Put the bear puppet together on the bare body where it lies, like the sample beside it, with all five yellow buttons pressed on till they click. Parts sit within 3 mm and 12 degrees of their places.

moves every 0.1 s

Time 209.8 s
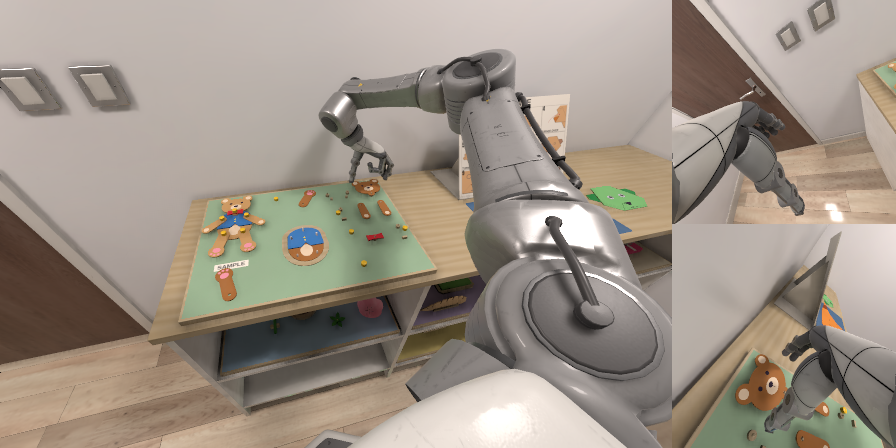C542 R529607422500600499598501518095t510495634i525607635m507607635r489544571e562530359 L354541277500600500558500418104t509510633i525388635m506387635r489387631e355545187 E465542

R505505504501502500500
hold
hold
hold
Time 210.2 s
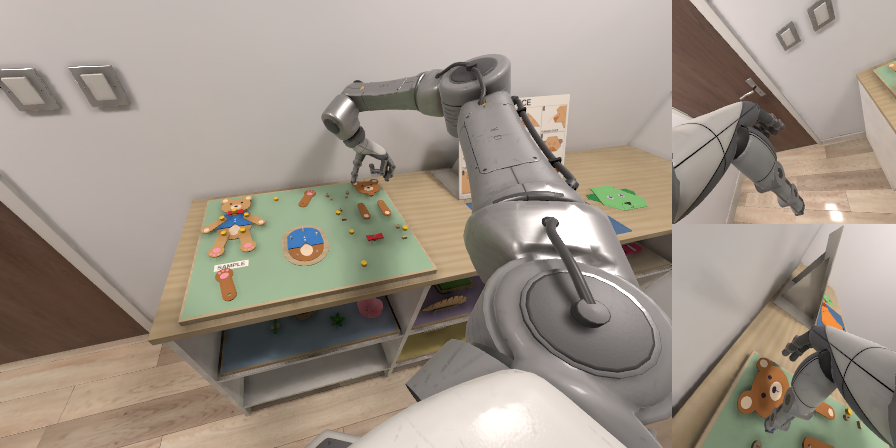C542 R530608424500600500599500517095t510495634i525607635m507607635r489544571e562531360 L354541276500600500558500418104t509510633i525388635m506387635r489387631e355545187 E465542

hold
hold
R499499498
hold
hold
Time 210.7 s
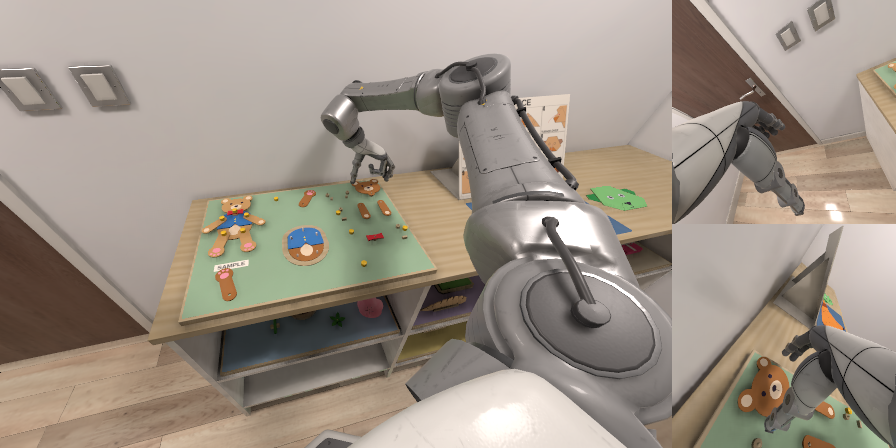C542 R530608423500600500599500517095t510495634i525607635m507607635r489544571e562531360 L354541277500600500558500418104t509510633i525388635m506387635r489387631e355545187 E465542

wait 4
R500504499t500501500i500498500m500499500
R500510499t500506501i500496501m500497500r500500498
R500513498t500501500i500499500m500499500r500499500
R500513498i500501500r500500501
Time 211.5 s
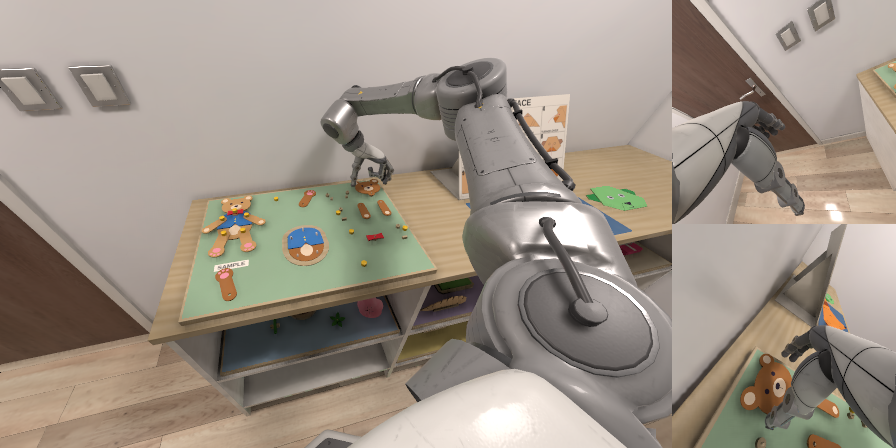C542 R529612423500600500599500517090t510499635i525604636m507605635r489543570e561533360 L354541277500600500558500418104t509510633i525388635m506387635r489387631e355545187 E465542

R501512499500499500500m500501500r500500501
R501509499
R500505499500500500500
Rt500499500
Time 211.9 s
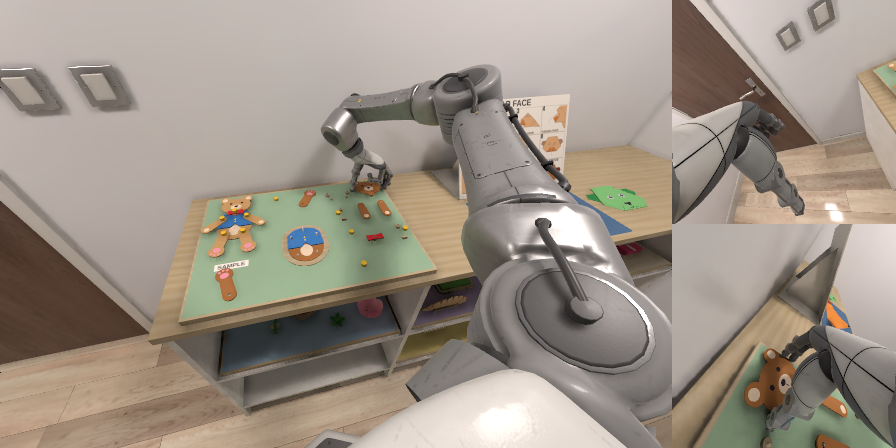C542 R529616423500600500598500517093t510497634i525606635m507606635r489543571e561535360 L354541277500600500558500418104t509510633i525388635m506387635r489387631e355545187 E465542

hold
Rt500501500i500499500m500498500
R501499499t501504500i500495500m500495500
Rm500495500
Rt501503500i500496500m500495500
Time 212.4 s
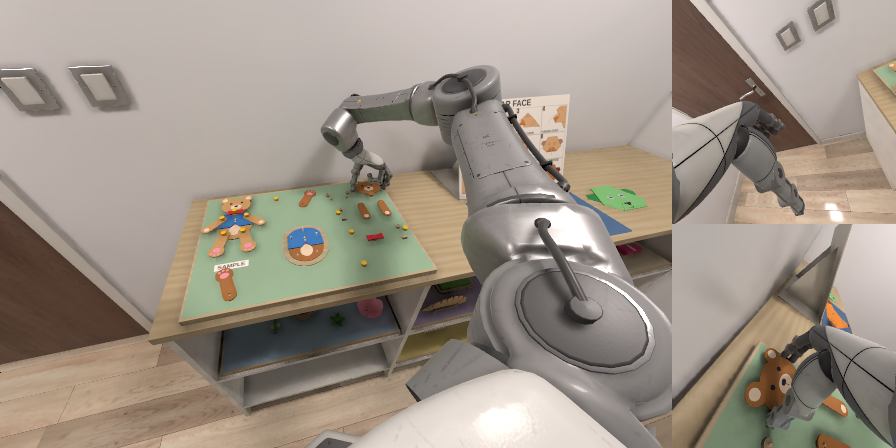C542 R529616423500600500598500517086t510499634i525601636m507602635r489543571e561535360 L354541277500600500558500418104t509510633i525388635m506387635r489387631e355545187 E465542

Rt501503500i500496500m500495500
Rt501503500i500496500m500495500
Rt500499500i500496500m501500500
Rt500503500i500499500m500499500
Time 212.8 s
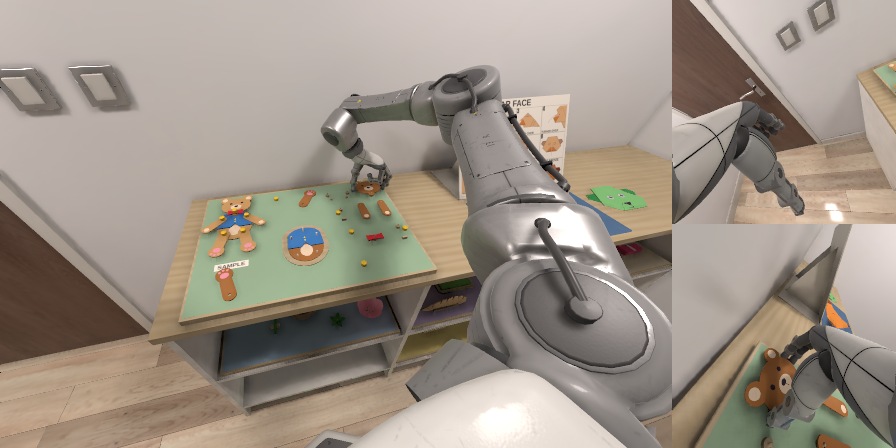C542 R529616423500600500598500517082t510500634i525598635m507598635r489543571e561535360 L354541277500600500558500418104t509510633i525388635m506387635r489387631e355545187 E465542

Rt500509501i500498500m500497500r500500497
Rt500509501i500499500
Rt500508501i500497501m500496500r500500497
Rt500507500i500496500m500495500r500500497
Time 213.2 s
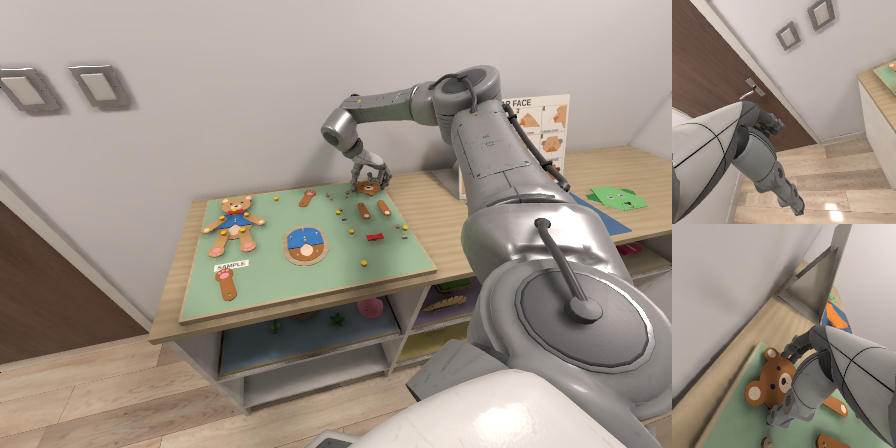C542 R529616423500600500598500517081t511502634i526599635m507599635r489544568e561535360 L354541277500600500558500418104t509510633i525388635m506387635r489387631e355545187 E465542

Rt500507500r500500497
Rt500507500r500500497
hold
Rt500508501m500496500r500501498
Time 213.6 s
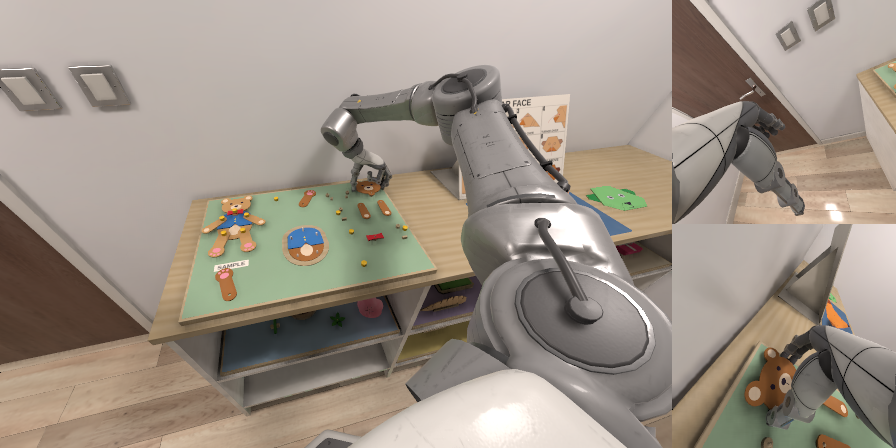C542 R529616423500600500598500517080t511501634i526598635m507598635r489544564e561535360 L354541277500600500558500418104t509510633i525388635m506387635r489387631e355545187 E465542

R500496499
R500492499
R501487499t500508501r500501498
R500485498
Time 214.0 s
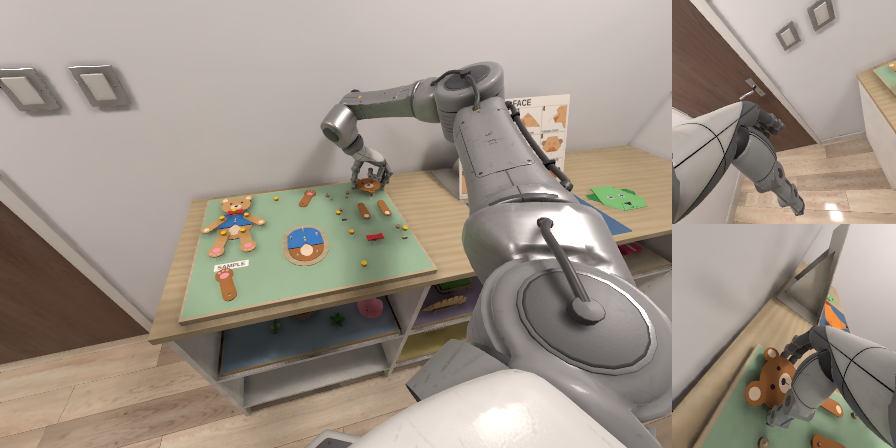C542 R529613423500600500598500517080t511501634i526598635m507598635r489545562e561533360 L354541277500600500558500418104t509510633i525388635m506387635r489387631e355545187 E465542

R496483495
R491482491
R482481484e490489500
R473482478e486488500
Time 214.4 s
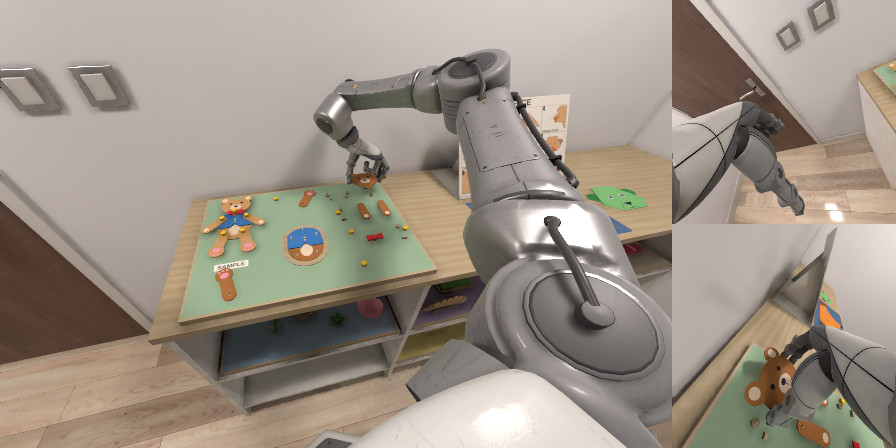C542 R524606418500600500599500517080t511502634i526598635m507598635r489545562e561529359 L354541277500600500558500418104t509510633i525388635m506387635r489387631e354545187 E465542

R464488470
R458494464
R455498461
R454500461
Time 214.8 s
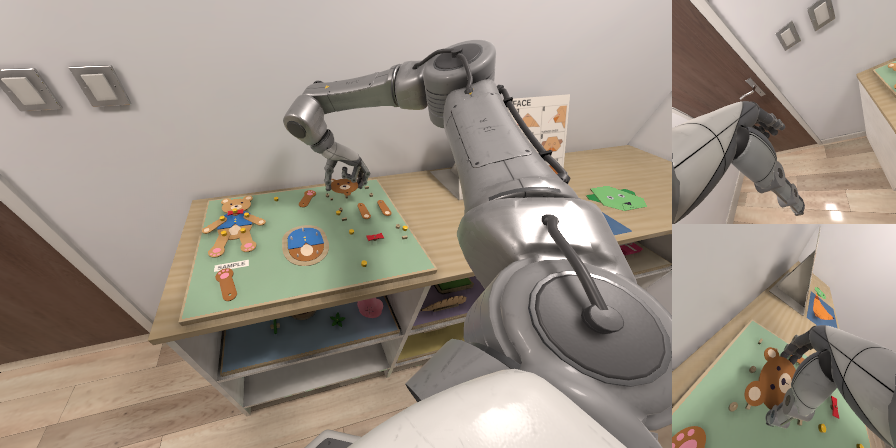C542 R506604404500600501598500517080t511502634i526598635m507598635r489545562e554526360 L354541277500600500558500418104t509510633i525388635m506387635r489387631e355546187 E465542

R453500461
R454500461499500500500e461494499
R457500463e461492497
R461501466e462494496
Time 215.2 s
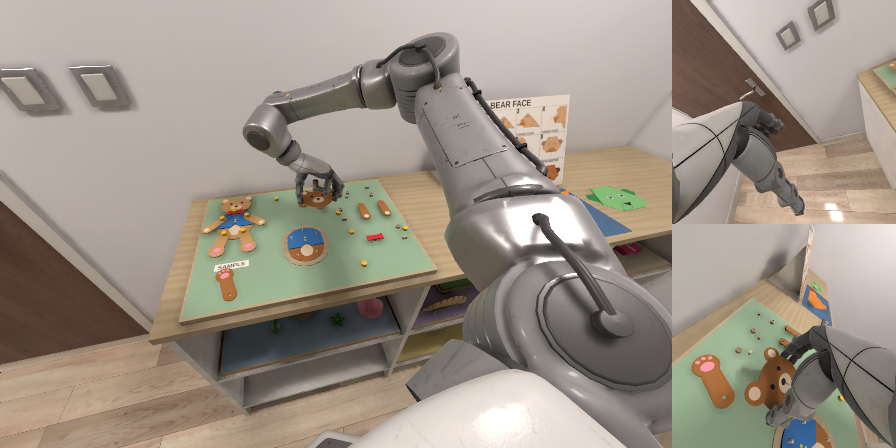C542 R488604388500600500598500517080t511502634i526598635m507598635r489545562e540524360 L354542277500600500558500418104t509510633i525388635m506387635r489387631e355545187 E465542

R469506473499501500500e467498496
R477510480e473502497
R486511487
R493510493
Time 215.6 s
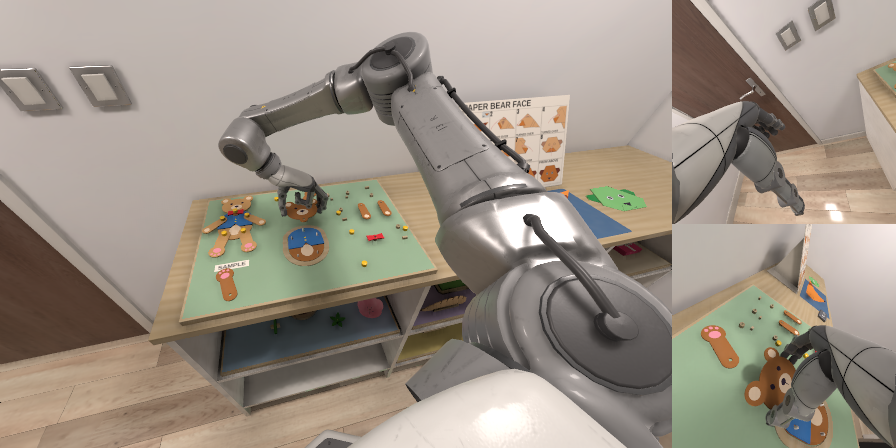C542 R479608381501600500599499516080t511502634i526598635m507598635r489545562e529524358 L354542277500600500558500418104t509510633i525388635m506387635r489387631e355546187 E465542

R498506496
hold
hold
R501499500
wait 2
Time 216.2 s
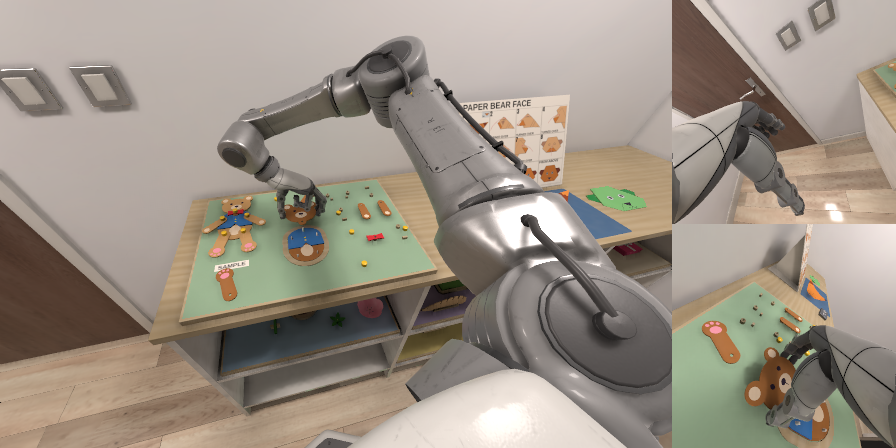C542 R478609380500600500599500516080t511502634i526598635m507598635r489545562e528525358 L354542276500600500558500418104t509510633i525388635m506387635r489387631e355546187 E465542

hold
R502499501
hold
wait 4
Ri499496501
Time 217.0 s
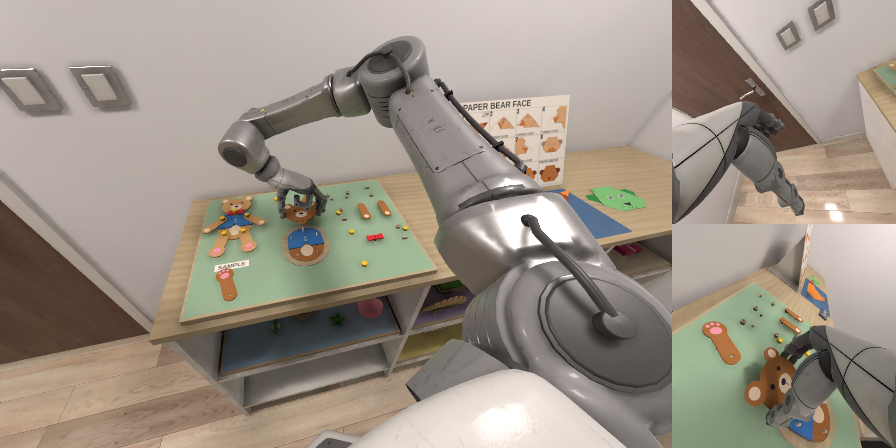C542 R478609381500600500599500516080t511502634i526598635m507598635r489545562e528525358 L354542276500600500558500418104t509510633i525388635m506387635r489387631e355546187 E465542

hold
hold
hold
R501504497500499501500
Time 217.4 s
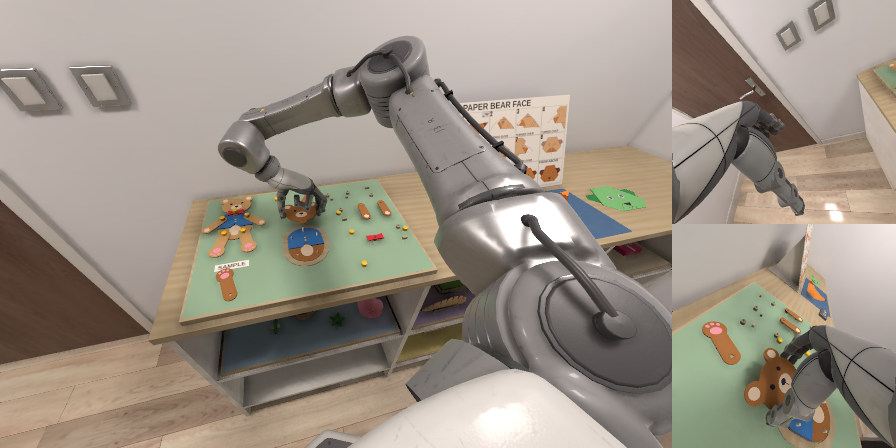C542 R478609381500600500599500516080t511502634i525598636m507598635r489545562e528525358 L354542276500600500558500418104t509510633i525388635m506387635r489387631e355546187 E465542

R501509495499499501500
R501511496
R501510498
R501510499
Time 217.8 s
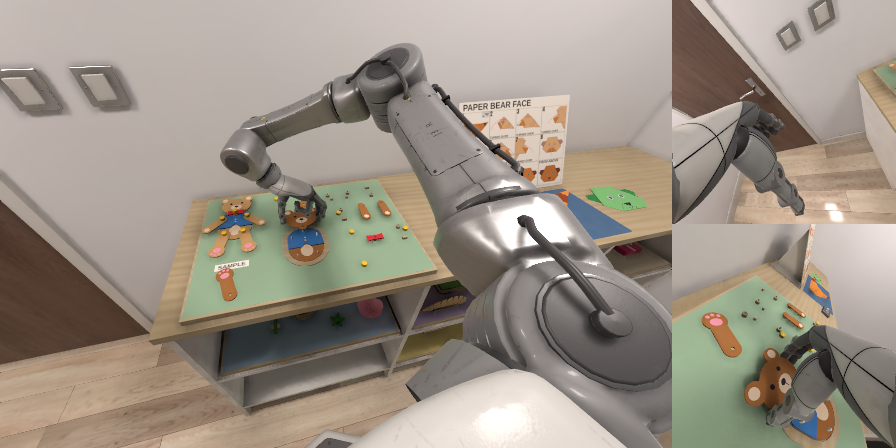C542 R478614379500600499598501517080t511502634i525598636m507598635r489545562e528528359 L354542276500600500558500418104t509510633i525388635m506387635r489387631e355546187 E465542

R501509499
hold
hold
hold
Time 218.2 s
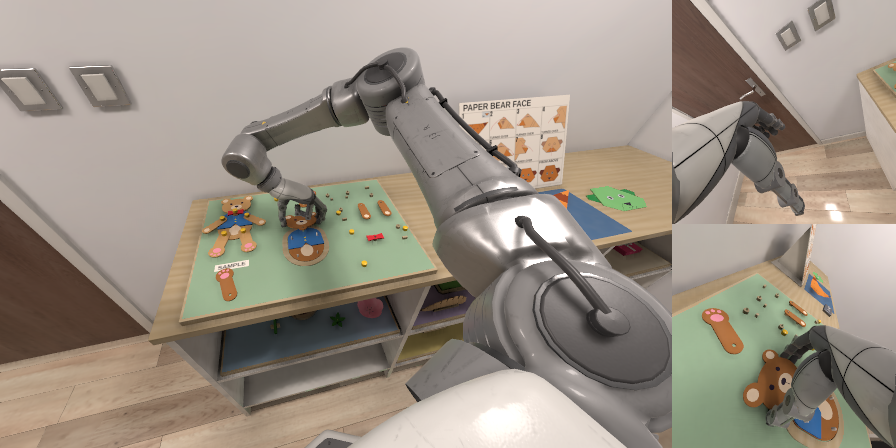C542 R478616379500600499598501517080t511501634i525598636m507598635r489545562e527529359 L354542276500600500558500418104t509510633i525388635m506387635r489387631e355546187 E465542

Rt501504500i500498500m500498500
Rt500501500i500500501m500499500
Rt500499500i500501500m500501500
Rm500501500
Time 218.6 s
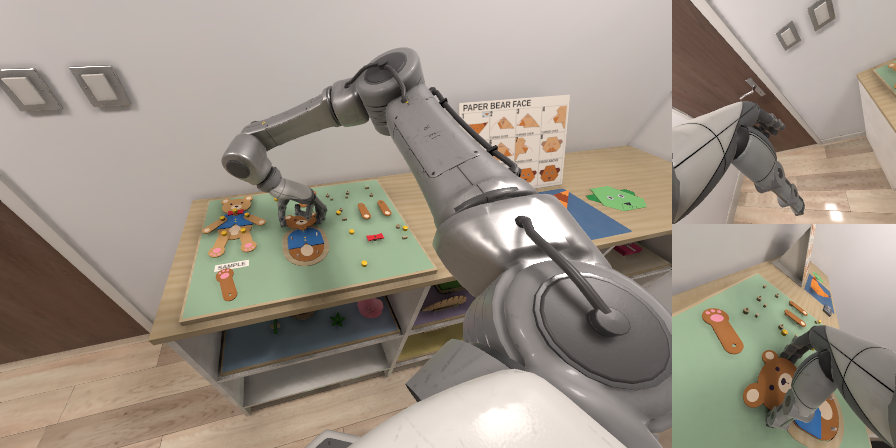C542 R478616379500600499598501517083t510500634i526599636m507599635r489545562e527529359 L354542276500600500558500418104t509510633i525388635m506387635r489387631e355546187 E465542

Rt500499500i500501499m500501500
Ri500502500m500502500
Rt499497500i500504500m500504500
Ri500505500m500505500r500499502
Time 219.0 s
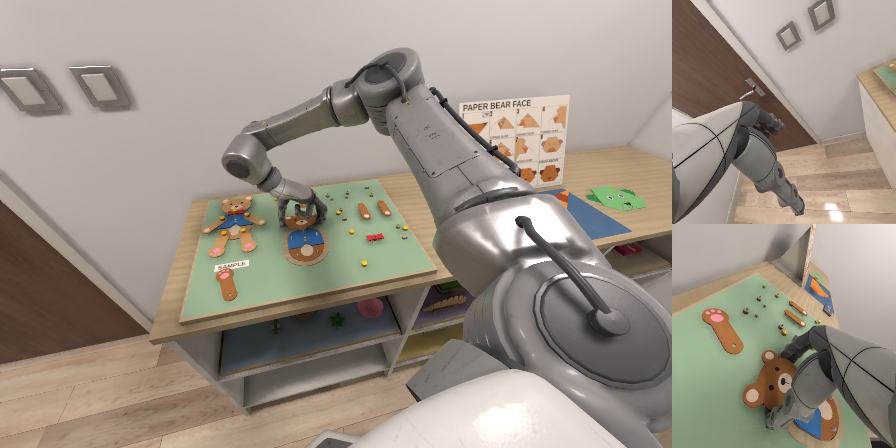C542 R478616379500600499598501517089t510497634i526603636m507602635r489545562e527529359 L354542276500600500558500418104t509510633i525388635m506387635r489387631e355546187 E465542

Ri500504500m500505500r500499505
Rr500499506
Rr500499506
Rr500499504
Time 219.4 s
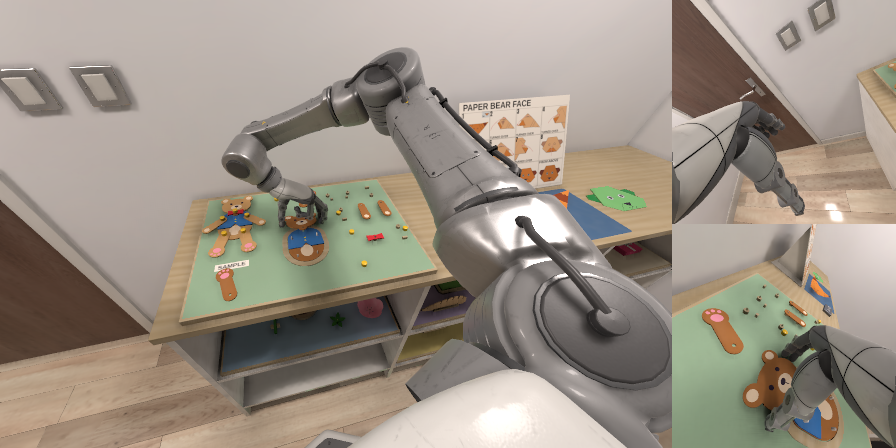C542 R478616379500600499598501517093t510496634i526606636m507606635r489544568e527529359 L354542276500600500558500418104t509510633i525388635m506387635r489387631e355546187 E465542

Rt500499500r500500503
hold
Rr500500501
R501496500
R501490500
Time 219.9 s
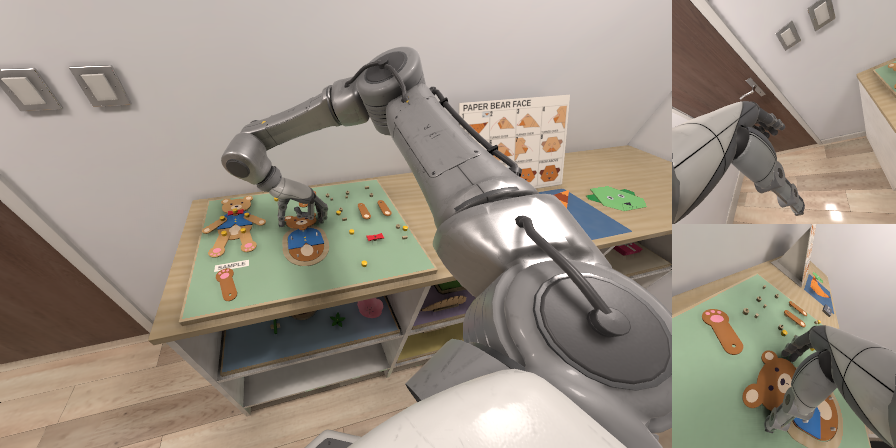C542 R478615379500600499598501517094t510495634i526606636m507606635r489543571e528529359 L354542276500600500558500418104t509510633i525388635m506387635r489387631e355546187 E465542

R501482500
R501476499
R502476499
R502480499
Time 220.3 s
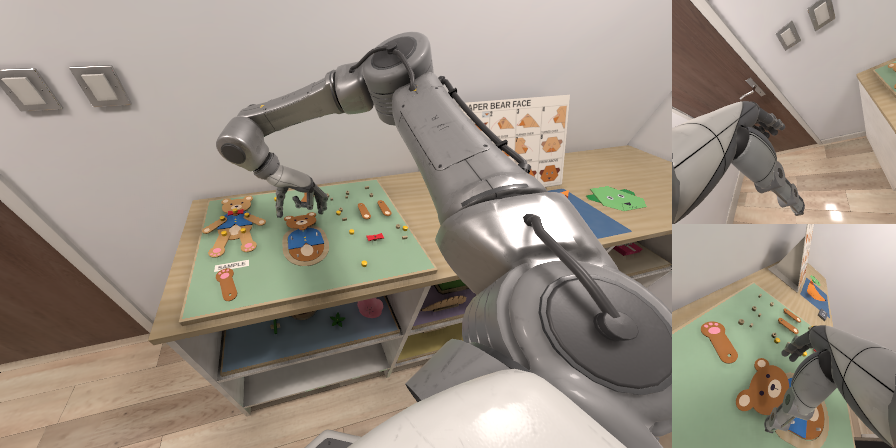C542 R478606379499600499598501517094t510495634i526606636m507606635r489543571e529524358 L354542276500600500558500418104t509510633i525388635m506387635r489387631e355546187 E465542

R502488499
R501495500
hold
hold
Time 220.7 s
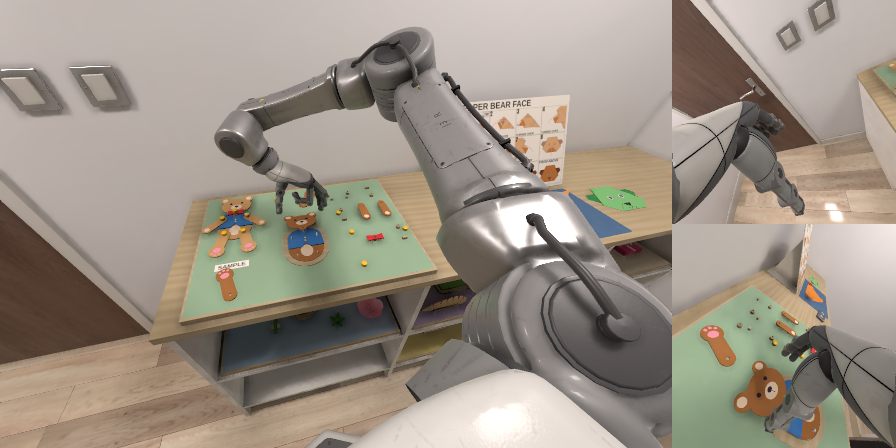C542 R478604379500600499598501517094t510495634i526606636m507606635r489543571e530523358 L354542277500600500558500418104t509510633i525388635m506387635r489387631e355546187 E465542

R501499499
hold
hold
R501499499
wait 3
Ri499501500m499494499
Rt500498500i496503500m498470492
Rt500496499i493505499m499448470
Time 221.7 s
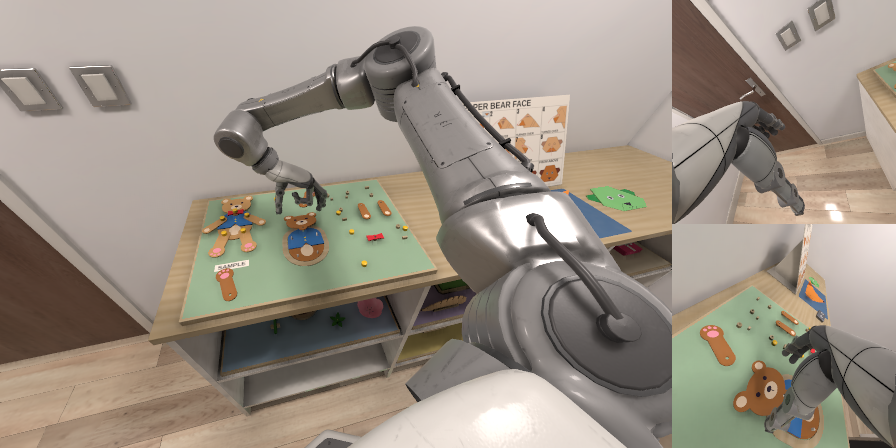C542 R478604379500600499598501517090t509495634i524608636m506594633r489543571e530523358 L354542276500600500558500418104t509510633i525388635m506387635r489387631e355546187 E465542

Rt499495499i492504499m501453452
Rm502476458
Rm501494482
Rm500499493
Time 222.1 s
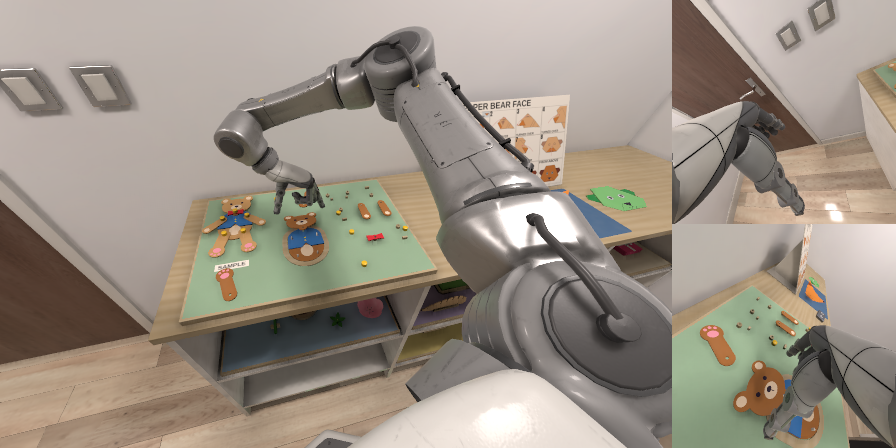C542 R478604379500600499598501517074t509490633i516612634m506547584r489543571e530523358 L354542277500600500558500418104t509510633i525388635m506387635r489387631e355546187 E465542

Rm500500496
Rt500503501i500496501
R506499501t501506501i500493501
R514499502t501509501i500491501
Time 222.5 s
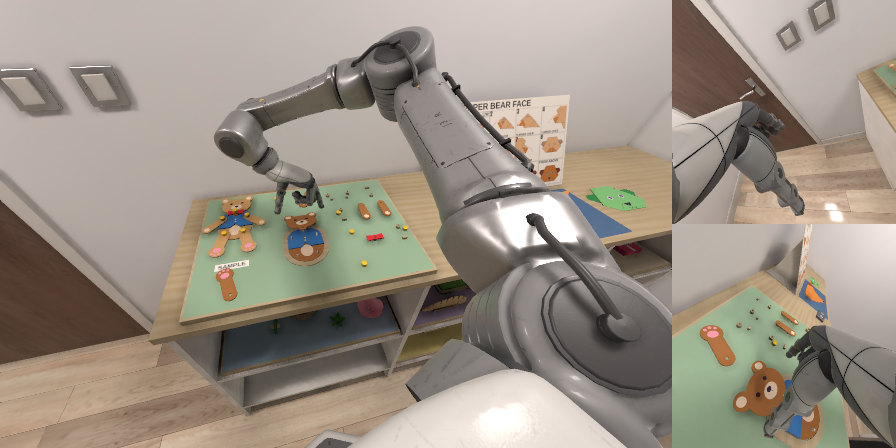C542 R479604379500600499598501517068t509493634i516607635m506547580r489543571e530523358 L354542276500600500558500418104t509510633i525388635m506387635r489387631e355546187 E465542

R525500505500499500500t502510500i500491500
R536500509t502509499i500490499
R548499512501499500500t502509498i500490496
R557499514t502509495i500490492e546493498
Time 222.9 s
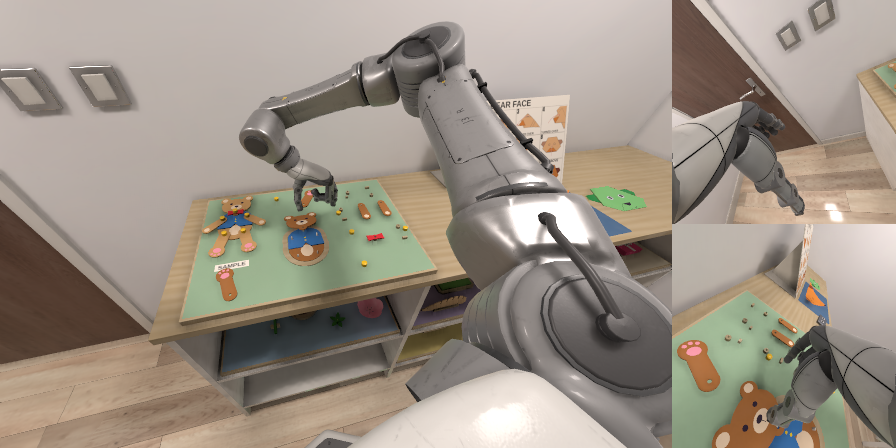C542 R492604383500600499598500519048t511506633i516593634m506547580r489543571e543521359 L354542276500600500558500418104t509510633i525388635m506387635r489387631e355546187 E465542

R559499515500499500500t502510492i500491490e548492495
R558500515500499500500t502509490i500491492
R550503513t502509493i500491496
R541506510501499499500t502509497i501496499
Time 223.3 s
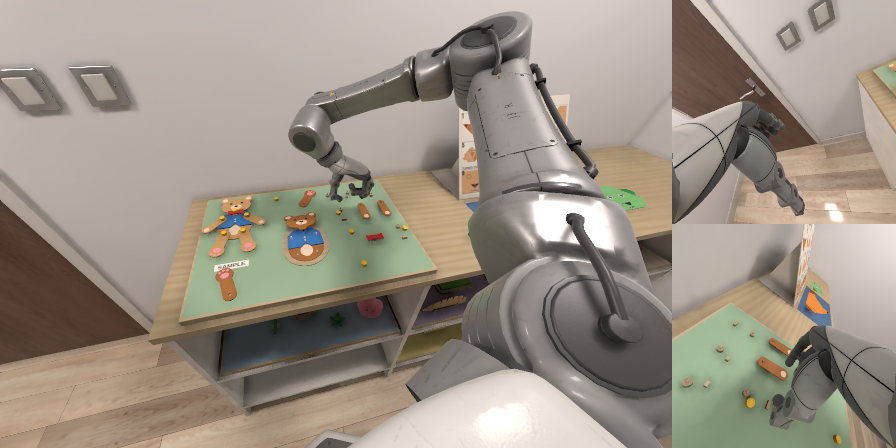C542 R515604389499600500598501520029t514519623i517580623m506547580r489543571e563518356 L354541277500600500558500418104t509510633i525388635m506387635r489387631e354546187 E465542

R528508506i500496500
R517509503t499497503r500500499
R509507501t499493502i500499500r499500500
R503503500500500500500t500497499i500499500r500500501
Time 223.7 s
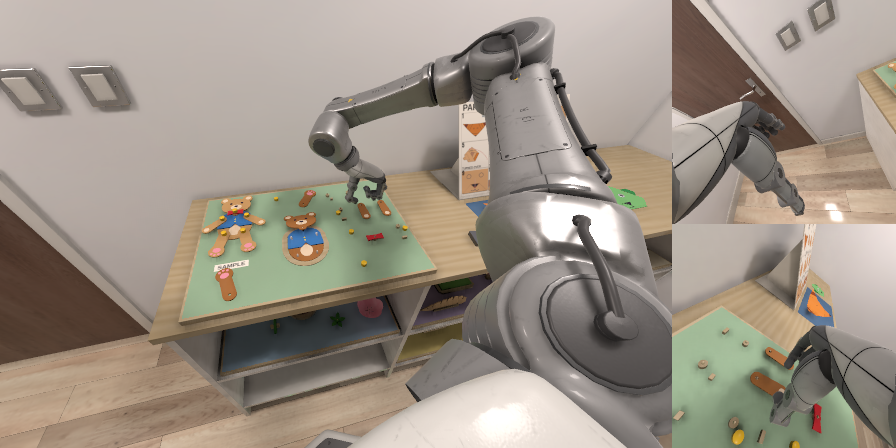C542 R524608391500600500598500521025t515521624i517577624m506547580r489543571e569520355 L354541277500600500558500418104t509510633i525388635m506387635r489387631e354546187 E465542

Rt501503498r500500501
hold
Rt501505499
Rt500502499i500498499r500500499
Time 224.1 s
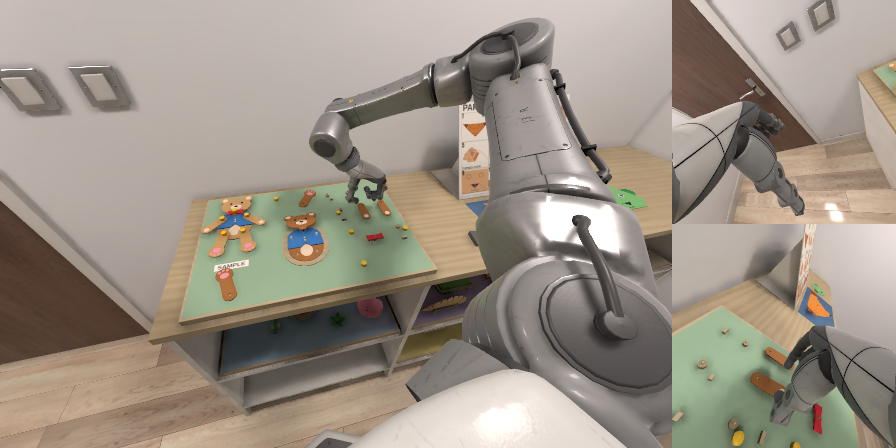C542 R524608391500600500598500521022t515523622i517576623m506547580r489543572e569520355 L354541277500600500558500418104t509510633i525388635m506387635r489387631e355546187 E465542

Rt500501500i500499500
Rt500501500i500499500
Rt500504499i500496499m500500498r500500498
Rt500502500i500501500m500500501r500500501
Rm500500501r500500501
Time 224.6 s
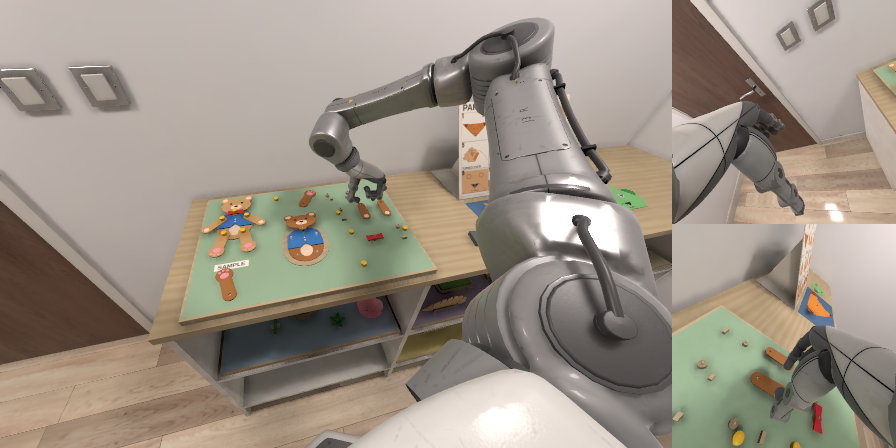C542 R524608391500600500598500521019t516526622i517575623m507547580r489543571e569520355 L354541277500600500558500418104t509510633i525388635m506387635r489387631e355546187 E465542

hold
hold
R500506500t500502500i500498500
R500513500m500500499
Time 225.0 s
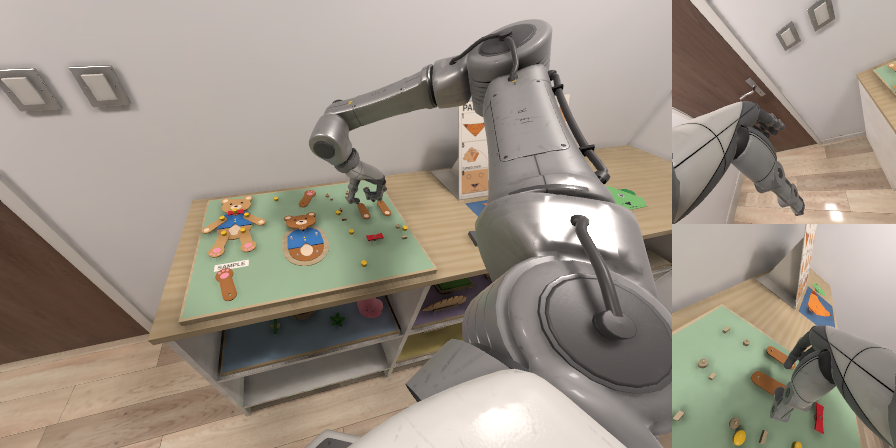C542 R524609391500600500598500521019t516526622i517576623m507547580r489543571e569520356 L354541277500600500558500418104t509510633i525388635m506387635r489387631e355546187 E465542

R500516500t500501500i500499500m501500500
R500514500t500501500i500499500m501500500
R501513500m500500501
R501511500
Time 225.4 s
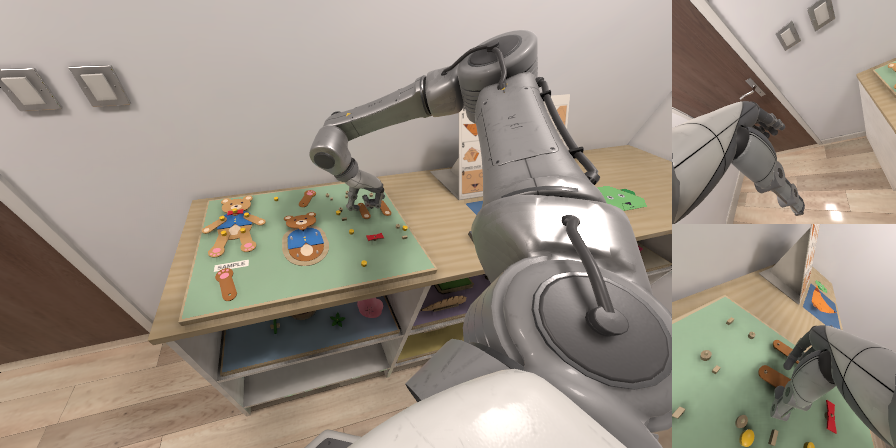C542 R524616392500600500598500521017t516528622i517574623m507547580r489543571e567524357 L354541277500600500558500418104t509510633i525388635m506387635r489387631e355546187 E465542

R501506499
hold
R500499499500500500500
Rt500501500i500499500
Rt501504500i501495500
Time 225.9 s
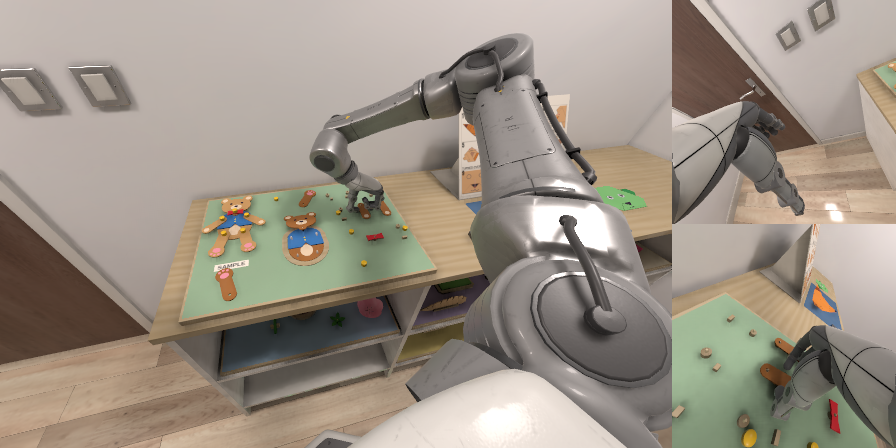C542 R523618392500600500598500521015t516528622i517573623m507547581r489543571e566525357 L354541277500600500558500418104t509510633i525388635m506387635r489387631e355546187 E465542

hold
Rt501504500i501495500
Rt501504500i500496500
Rt501504500i500496500
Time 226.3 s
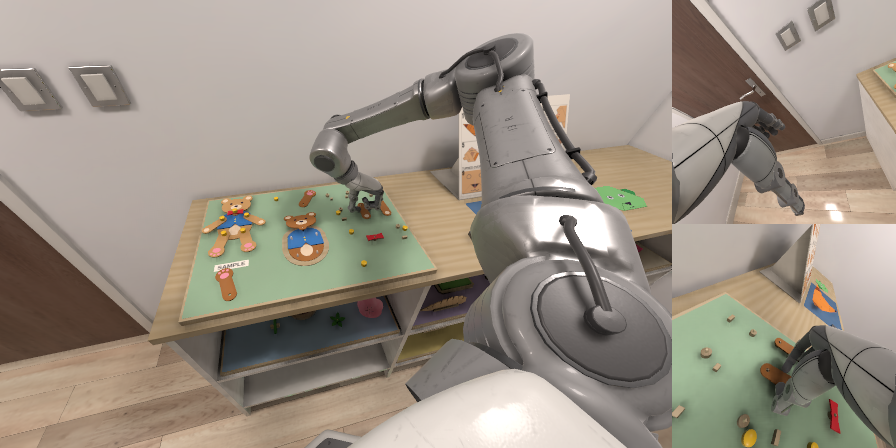C542 R523618392500600500598500521008t517533622i518568624m507547581r489543571e566525357 L354541277500600500558500418104t509510633i525388635m506387635r489387631e355546187 E465542

Rt501504500i500495500
Rt500502499i500498499m500500499
Rt500504498i501495497m500500496r500500497
hold
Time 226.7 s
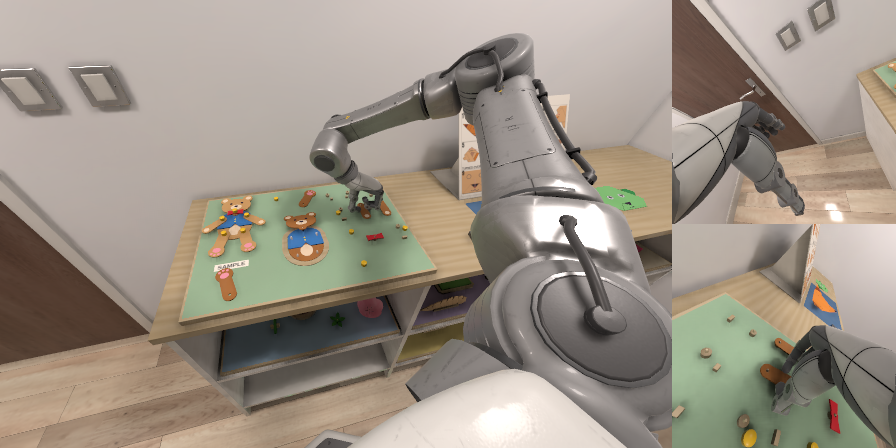C542 R523618392500600500598500521008t517533622i518567623m507547578r489543570e566525357 L354541277500600500558500418104t509510633i525388635m506387635r489387631e355546187 E465542

Rt500506499m500500496r500500497
Rm500500497r500500497
Ri501495499m500500497r500500497
Rm500500497r500500497
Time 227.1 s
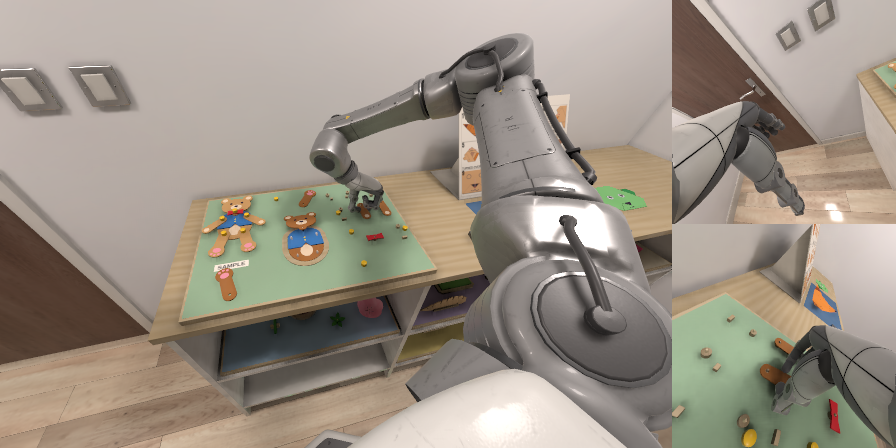C542 R523618392500600500598500521007t517533623i519567623m507547574r489543566e566525357 L354541277500600500558500418104t509510633i525388635m506387635r489387631e355546187 E465542

Rm500500497r500501497
hold
R501496500m500501498r500501498
R501493500
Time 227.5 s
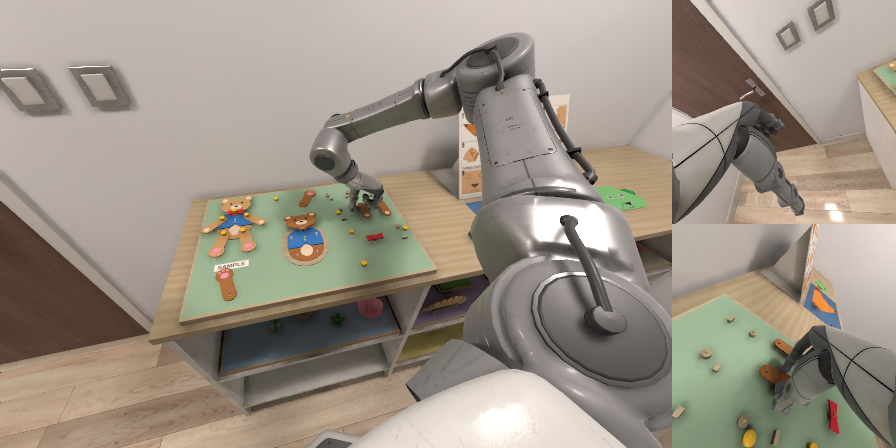C542 R524617392500600500598500521008t517534623i519567624m507548571r489545563e567524357 L354541277500600500558500418104t509510633i525388635m506387635r489387631e355546187 E465542

R501489499
R500485498
R497480495500497500500
R492477491500493500500
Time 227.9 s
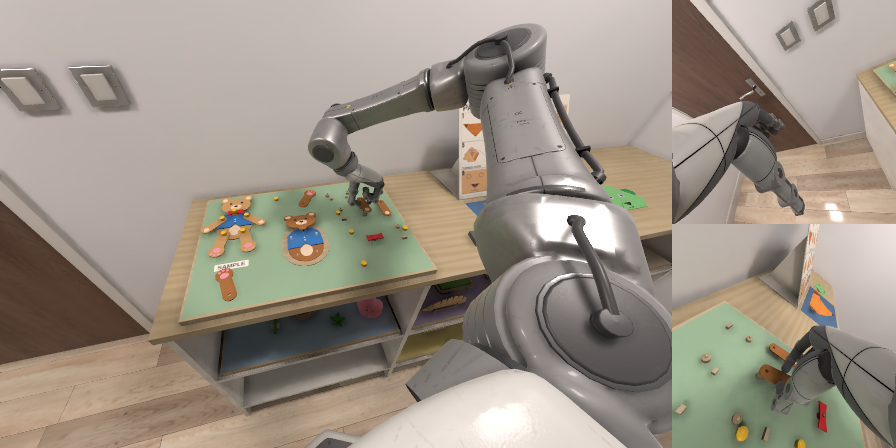C542 R523610391500600500597500524008t517534623i519567624m507548570r489545562e568522356 L354541277500600500558500418104t509510633i525388635m506387635r489387631e355546187 E465542

R484478482500485500500e496484496
R475481474500478500500
R467489465500471499500
R462496460500466499500
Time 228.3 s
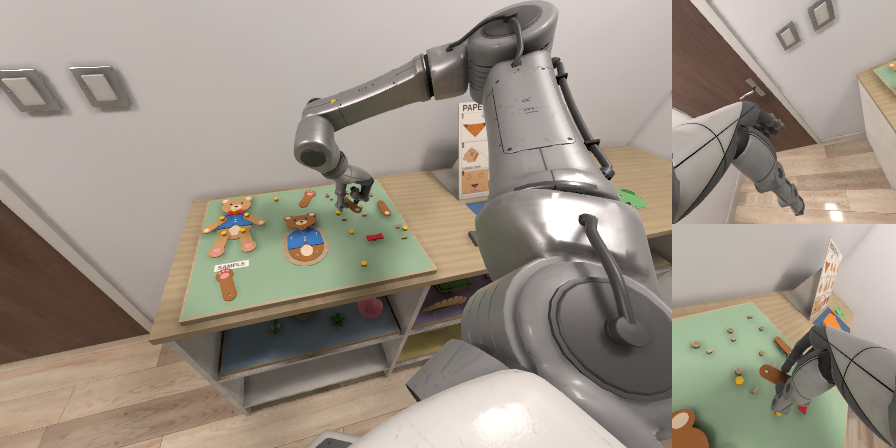C542 R511604379501600500583499555008t517534623i519567624m507548570r489545562e566515355 L354542277500600500558500418104t509510633i525388635m506387635r489387631e355546187 E465542

R462500461500466500500
R465502464499469501500
R474508471499477500500
R482514479500485500500e480502504
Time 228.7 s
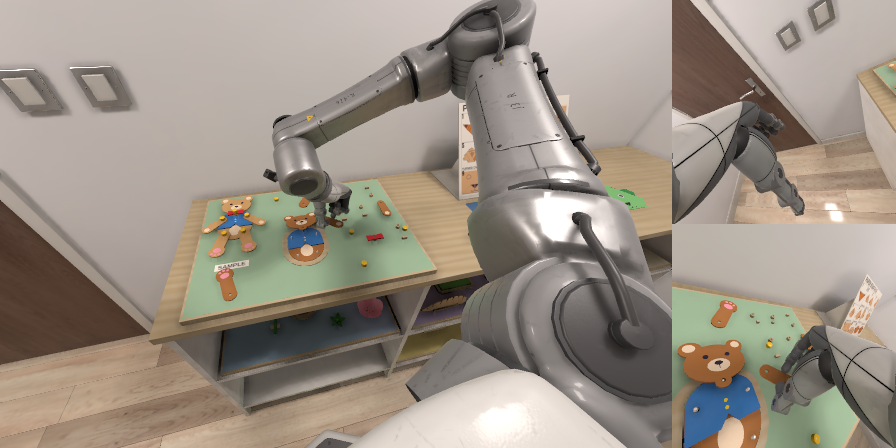C542 R498606366501600500555499584008t517534623i519567624m507548570r489545562e558514356 L354542277500600500558500418104t509510633i525388635m506387635r489387631e355546187 E465542

R489516488500492501500e485504504
R494512493499496501500
R499506497
hold
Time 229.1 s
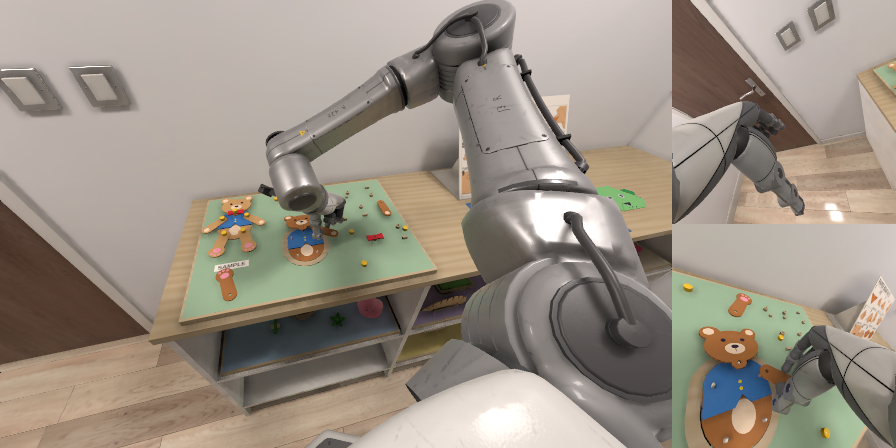C542 R496611363500600500550500586008t517534623i519567624m507548570r489545562e554515356 L354542277500600500558500418104t509510633i525388635m506387635r489387631e355546187 E465542

R501499499
hold
hold
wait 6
R501505500503502501500
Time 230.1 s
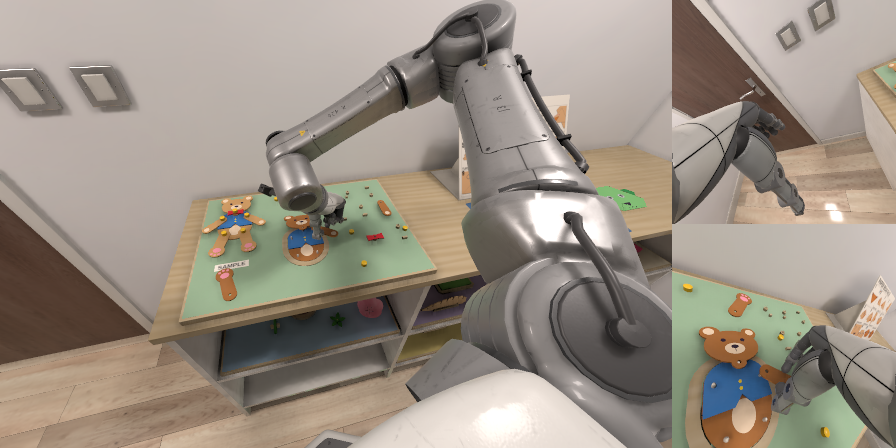C542 R495611363500600500550500586008t517534623i519567624m507548570r489545562e554515357 L354542277500600500558500418104t509510633i525388635m506387635r489387631e355546187 E465542

R502510501505503502500
R502512500504503502500
R502511500503502501500
R501509500
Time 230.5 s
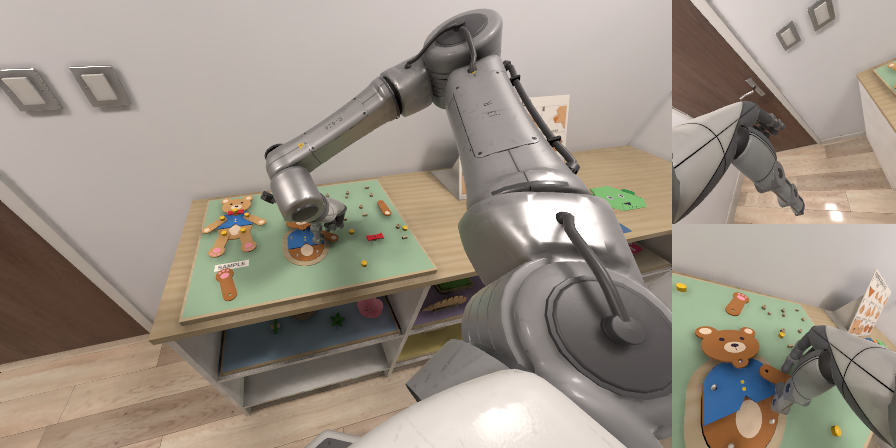C542 R496615363498600505554497584008t517534623i519567624m507548570r489545562e551518358 L354542277500600500558500418104t509510633i525388635m506387635r489387631e355546187 E465542

R501508500
R501505499
hold
hold
